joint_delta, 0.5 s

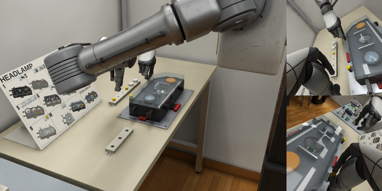R joints 53 69 -83 100 118 -39 -74, 521 -319 81, 0 0 -100, 0 100 0, 2, tips 18 37 121, 19 62 123, 7 48 69, -11 46 61. L joints 59 34 -84 109 43 -45 29, 533 -59 143, 0 0 -100, -36 93 0, 14, tips 16 -30 122, 18 -72 123, 7 -47 80, -11 -43 71. Torso joints 890. Base. Camera -32 906 694, 38 -80 -47, -90 -43 -1

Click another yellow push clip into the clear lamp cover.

R482478507468501499480499t502524489i505477485m500500499r500500499 L502498499495505502497500t500500500i500500500m500500500r500500500 B500500500
